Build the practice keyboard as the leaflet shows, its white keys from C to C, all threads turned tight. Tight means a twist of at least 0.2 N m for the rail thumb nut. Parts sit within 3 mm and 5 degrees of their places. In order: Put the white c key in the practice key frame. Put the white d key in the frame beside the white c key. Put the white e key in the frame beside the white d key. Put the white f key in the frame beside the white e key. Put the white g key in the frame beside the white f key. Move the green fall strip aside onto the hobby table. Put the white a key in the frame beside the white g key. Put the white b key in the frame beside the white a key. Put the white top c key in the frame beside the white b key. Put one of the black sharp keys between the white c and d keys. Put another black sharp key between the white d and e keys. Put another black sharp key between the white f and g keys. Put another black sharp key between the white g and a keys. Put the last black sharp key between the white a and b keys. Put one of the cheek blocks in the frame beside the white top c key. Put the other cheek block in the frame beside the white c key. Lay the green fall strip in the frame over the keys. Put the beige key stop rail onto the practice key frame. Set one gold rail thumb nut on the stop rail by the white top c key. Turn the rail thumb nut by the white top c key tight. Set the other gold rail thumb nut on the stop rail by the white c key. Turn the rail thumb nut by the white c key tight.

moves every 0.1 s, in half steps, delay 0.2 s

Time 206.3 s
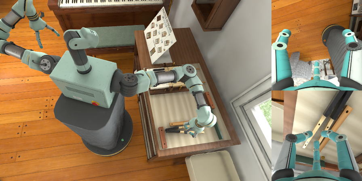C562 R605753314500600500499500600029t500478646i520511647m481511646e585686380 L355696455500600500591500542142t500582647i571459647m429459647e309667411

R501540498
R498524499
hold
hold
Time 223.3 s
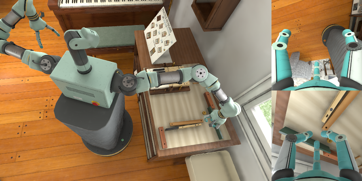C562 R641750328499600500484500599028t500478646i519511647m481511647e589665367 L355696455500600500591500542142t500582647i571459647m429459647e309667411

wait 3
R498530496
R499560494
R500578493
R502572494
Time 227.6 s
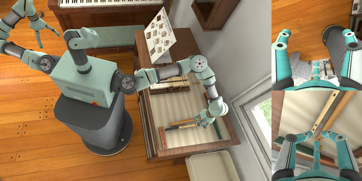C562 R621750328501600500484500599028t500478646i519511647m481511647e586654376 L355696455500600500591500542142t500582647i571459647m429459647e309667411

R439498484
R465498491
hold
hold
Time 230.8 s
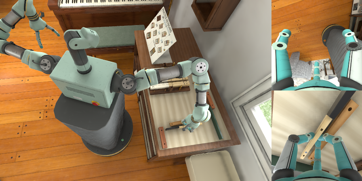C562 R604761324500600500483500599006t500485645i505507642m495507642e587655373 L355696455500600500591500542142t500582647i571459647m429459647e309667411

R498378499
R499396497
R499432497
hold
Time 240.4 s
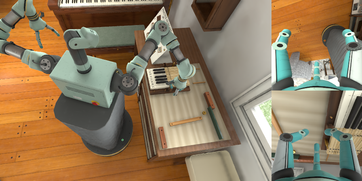C562 R583739379499600497535503594052t500466647i529517647m471517646e541651429 L354696455500600500591500542142t500582647i571459647m429459647e309667410

R471510354501558498500
R477514353500558500500e613518404
R479520353500558500500
R479522353500558500500
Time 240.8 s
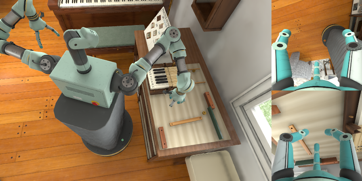C562 R578740357499600499562502578052t500466647i529517647m471517646e557652419 L354696455500600500591500542142t500582647i571459647m429459647e309667410

R474524354501558498500
R465524356501558498500
R456524359501558498500
R448524363499556497500
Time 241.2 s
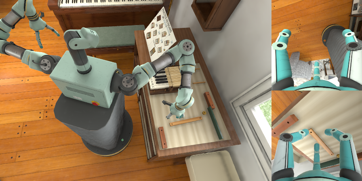C562 R574744334499600500583501555052t500466647i529517647m471517646e574656400 L355696455500600500591500542142t500582647i571459647m429459647e309667410

R446524374498552499500
R447520387498548499500
R457516412500538500500
R470510437500528500500
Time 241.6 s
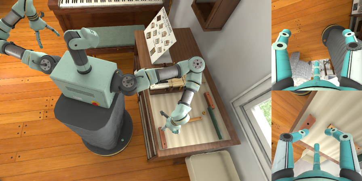C562 R567748313500600500596500528052t500466647i529517647m471517646e586662377 L355696455500600500591500542142t500582647i571459647m429459647e309667411

R481506464
R490502482
hold
hold
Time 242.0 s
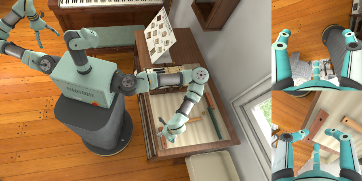C562 R562750304500600500599500513052t500466647i529517647m471517646e590666362 L355696455500600500591500542142t500582647i571459647m429459647e309667411

R499498497
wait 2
R499530497e502504487
R498558499
R500570500
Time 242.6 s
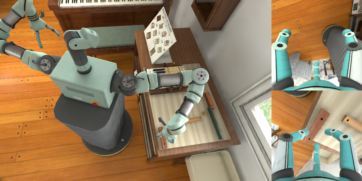C562 R561750303500600500599500513052t500466647i529517647m471517646e590666361 L355696455500600500591500542142t500582647i571459647m429459647e309667411

R500560500
R499536497
R499518497
hold
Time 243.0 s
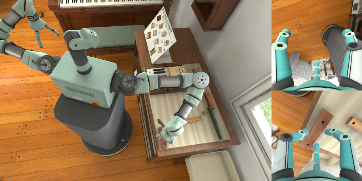C562 R561759303500600500599500513052t500466647i529517647m471517646e591668358 L355696455500600500591500542142t500582647i571459647m429459647e309667411

R498500499
hold
Rt500505500i496498500m503498500
Rt500513500i489494500m510494500
Rt500513500i489494500
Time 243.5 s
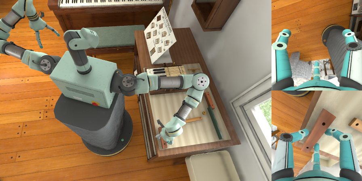C562 R561761303500600500599500513052t500467647i529517647m471517646e591669357 L355696455500600500591500542142t500582647i571459647m429459647e309667411

Rt500500499i494496499
Rt500511495i490492494m510493495
Rt500522489i479484486m521485487
Rt500531484i473481480m527482480
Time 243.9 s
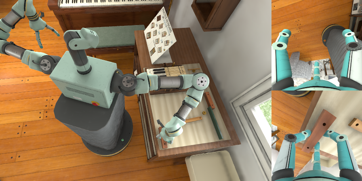C562 R561761303500600500599500513037t500472648i521514647m478514647e591669357 L355696455500600500591500542142t500582647i571459647m429459647e309667411

R499490497i479481484m521482485
R499478497t500531484i481482485m518483486
R498448499t500530485
R500416500
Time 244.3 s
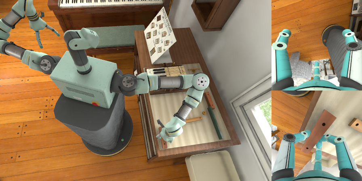C562 R561761303500600500599500513021t500473647i506512640m493512640e591668357 L355696455500600500591500542142t500582647i571459647m429459647e309667411

R498392499
R500380500
R499376497501502498500
R498380499
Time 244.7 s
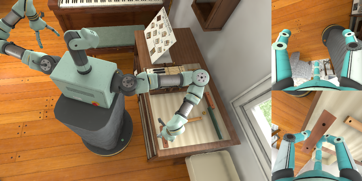C562 R561749303500600500599500513020t500474647i505512640m494512640e590664362 L355696455500600500591500542142t500582647i571459647m429459647e309667411

R498412499
R498448499
hold
hold
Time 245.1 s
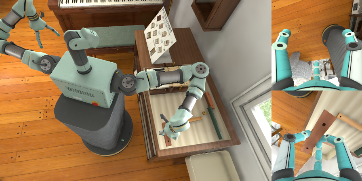C562 R561732303500600500599500512020t500474647i505512640m494512640e589659366 L355696455500600500591500542142t500582647i571459647m429459647e309667411

hold
hold
R522498536499476502500
R543498576499452502500
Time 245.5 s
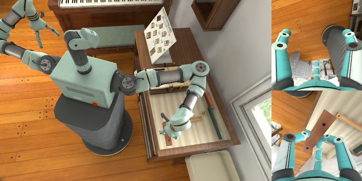C562 R561730303500600500599500512020t500474647i505512640m494512640e589658366 L355696455500600500591500542142t500582647i571459647m429459647e309667411

R558498612499430504500
R559498629499424504500
R550496635498426503500
R541498639499432502500e411484654
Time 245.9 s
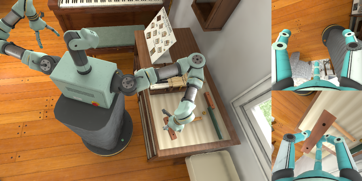C562 R568731314499600500593501536020t500474647i505512641m494512640e586657377 L355696455500600500591500542142t500582647i571459647m429459647e309667411

R528498640499434502500e400486645
R518500644499436502500e389490637
R507502646498436503500e376500634
R497506646498438503500e366506628
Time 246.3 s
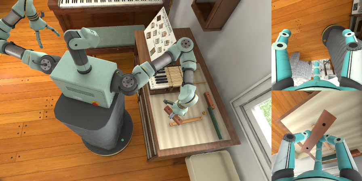C562 R574731336498600498574503567020t500474647i505513641m494512640e573654402 L355696455500600500591500542142t500582647i571459647m429459647e309667411

R486510646498438503500e358506615
R476514642499436502500
R464516639499434502500
R455516635499432502500
